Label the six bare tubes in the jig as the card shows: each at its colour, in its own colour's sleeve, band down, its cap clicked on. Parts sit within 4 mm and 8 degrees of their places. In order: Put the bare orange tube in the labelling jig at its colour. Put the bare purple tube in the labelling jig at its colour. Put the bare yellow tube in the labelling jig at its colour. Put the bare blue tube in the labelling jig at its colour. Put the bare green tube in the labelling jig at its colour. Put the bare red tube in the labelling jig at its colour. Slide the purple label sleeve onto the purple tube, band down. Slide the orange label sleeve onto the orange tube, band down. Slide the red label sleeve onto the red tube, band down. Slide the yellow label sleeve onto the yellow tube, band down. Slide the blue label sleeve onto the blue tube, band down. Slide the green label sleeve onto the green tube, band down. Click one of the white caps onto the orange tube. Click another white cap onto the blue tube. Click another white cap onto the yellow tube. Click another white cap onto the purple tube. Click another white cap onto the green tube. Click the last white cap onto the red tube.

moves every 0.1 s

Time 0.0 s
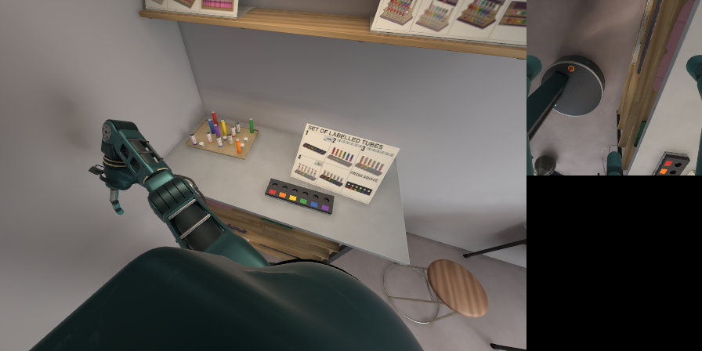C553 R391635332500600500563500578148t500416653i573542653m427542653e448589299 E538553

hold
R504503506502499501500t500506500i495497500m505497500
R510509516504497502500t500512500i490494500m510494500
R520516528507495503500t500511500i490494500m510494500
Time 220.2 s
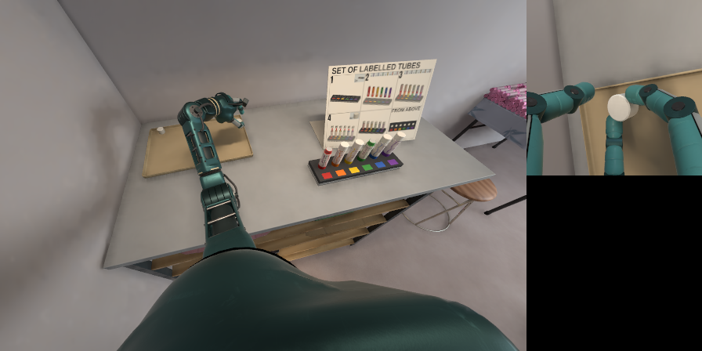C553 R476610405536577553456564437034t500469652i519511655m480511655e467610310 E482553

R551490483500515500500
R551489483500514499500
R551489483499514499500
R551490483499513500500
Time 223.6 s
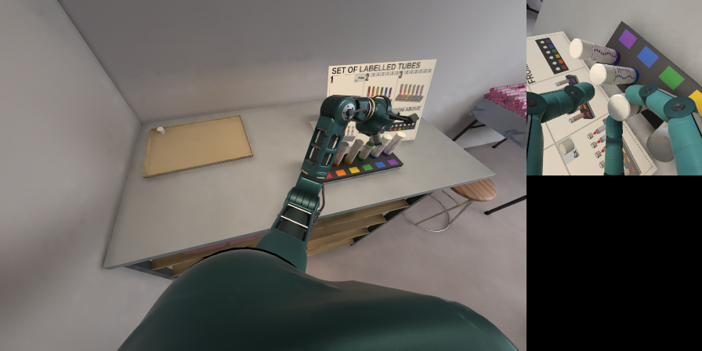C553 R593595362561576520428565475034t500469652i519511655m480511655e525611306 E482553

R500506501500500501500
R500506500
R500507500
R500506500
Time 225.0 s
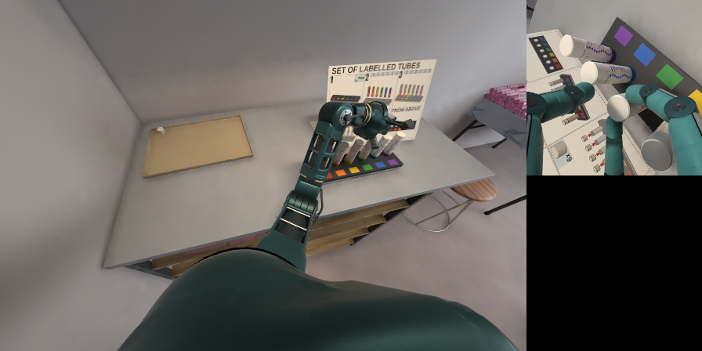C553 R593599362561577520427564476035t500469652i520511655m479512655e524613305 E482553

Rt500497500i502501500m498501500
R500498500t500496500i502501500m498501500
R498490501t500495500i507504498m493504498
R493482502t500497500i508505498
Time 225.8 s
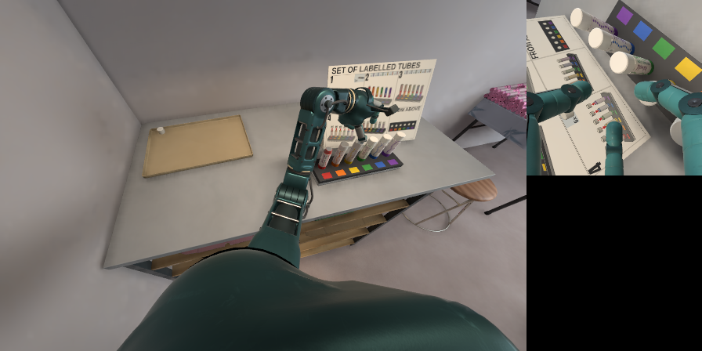C553 R577591366561576521428565474048t500466652i528516653m472516653e518610310 E482553

R444501511500497499500
R445502512500496500500
R445502512500495500500
R445502512500494500500
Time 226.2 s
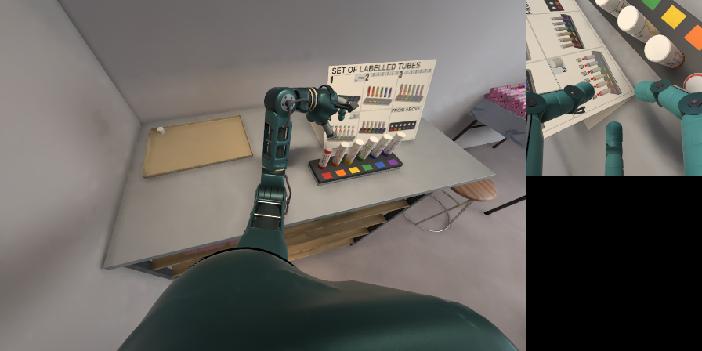C553 R554591371560575526431566470047t500468652i528516653m472516652e504612312 E482553

R444502511500493500500
R444502511500493500500
R445501511500492499500
R445502512500491499500
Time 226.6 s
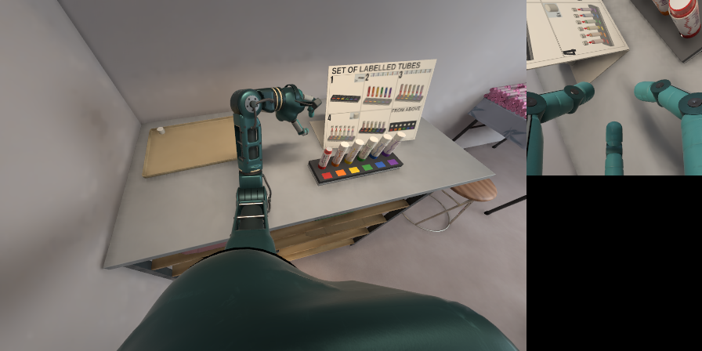C553 R531592376558575532435566463047t500468652i528516653m472516652e490614312 E482553

R445502512500490500500
R445502511500490500500
R445501511501490500500
R445501511501489500500
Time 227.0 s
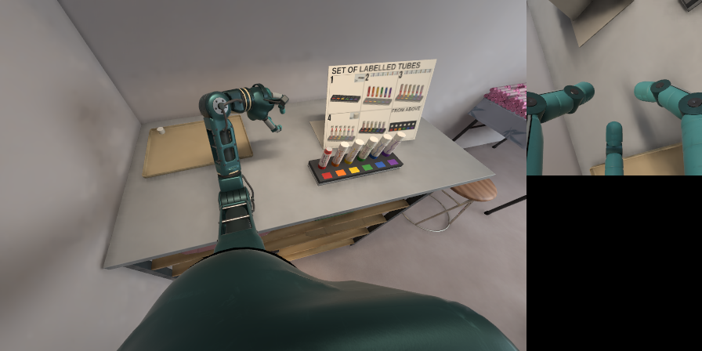C553 R508593381553574541442567454047t500468652i528516653m472516652e478614310 E482553

R445502512500488500500
R445502512500487500500
R445501511501486500500
R445501511501485500500
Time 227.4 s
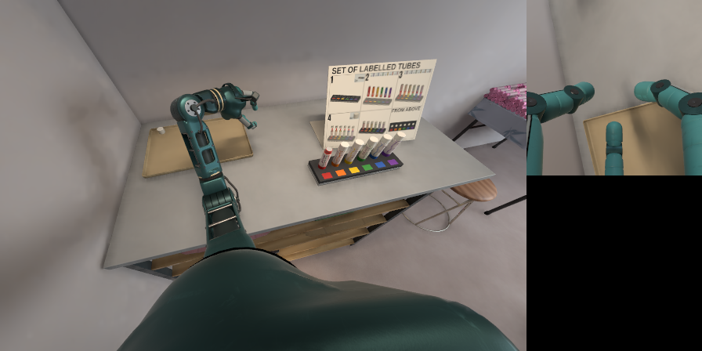C553 R485593386545574550452568445047t500468652i528516653m472516652e468612308 E482553

R445502511501485500500
R446502511501485500500
R446502511500484500500
R446501512500483500500
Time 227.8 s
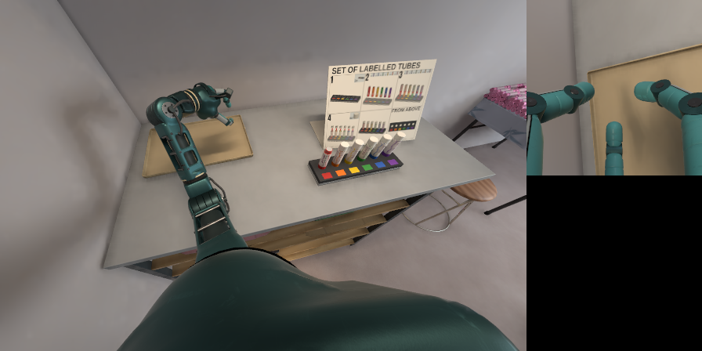C553 R462594392533573559465568435047t500468652i528516653m472516652e460611305 E482553

R445501512501482500500
R445502511501482501500
R446502511501482501500
R446501512501481501500
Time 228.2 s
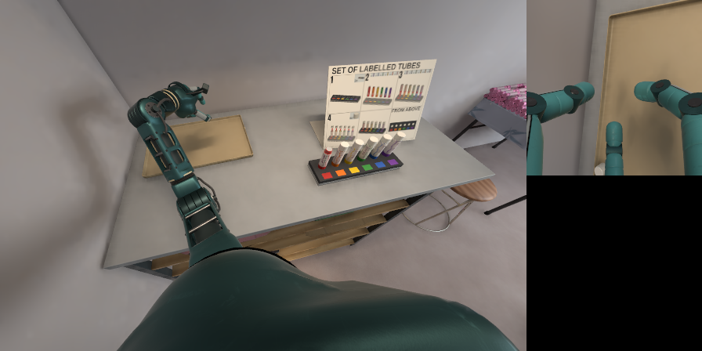C553 R438595397517573566482569429047t500468652i528516653m472516652e454608304 E482553

R447501512501480500500
R448502511501480500500
R449501511501480501500
R450502511501480501500
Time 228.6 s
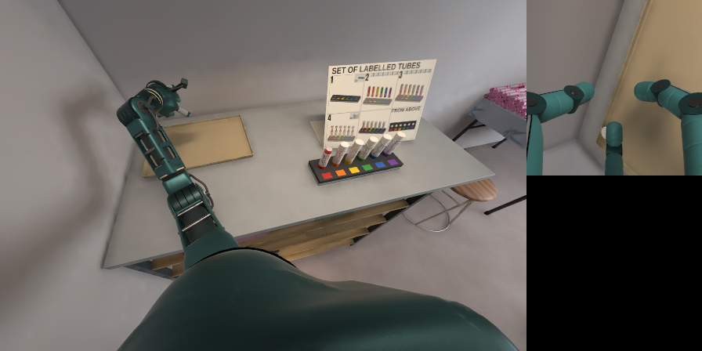C553 R416595402498572569502569428047t500468652i528516653m472516652e450603305 E482553

R451501511501480501500
R453502511501480501500
R454501511501480501500
R456503511501481501500
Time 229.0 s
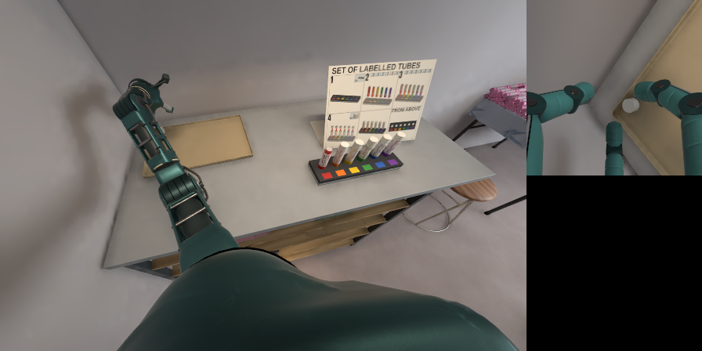C553 R396596406479572566522570432047t500468652i528516653m472516652e447596307 E482553

R462509510501483501500
R470516508501486501500
R482518505501491501500
R493515503
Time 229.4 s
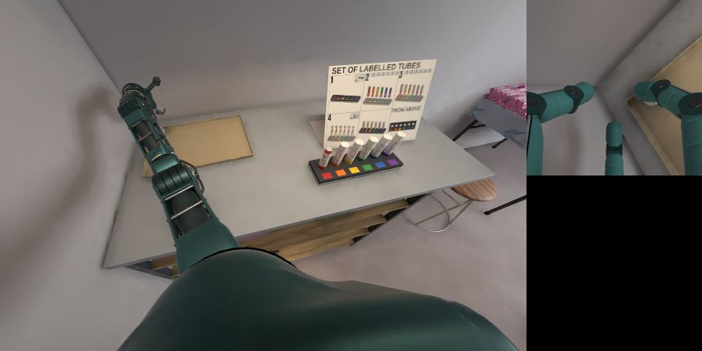C554 R384602409468571563532570437047t500468652i528516653m472516652e446589309 E482553

R500509501500499500500
hold
hold
R500500501
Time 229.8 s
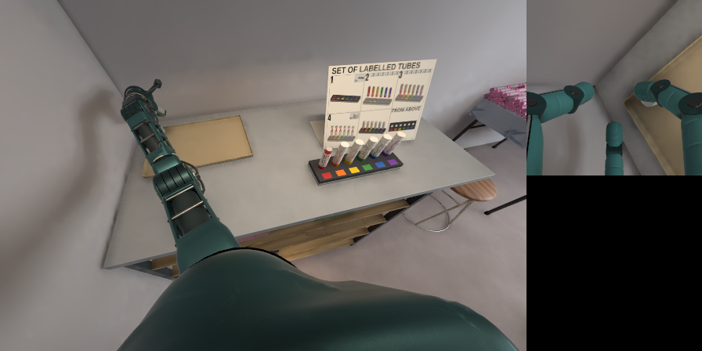C553 R384604409468571562533570437047t500468652i528516653m472516652e446589309 E482553

hold
R500500500
hold
hold
R500500500
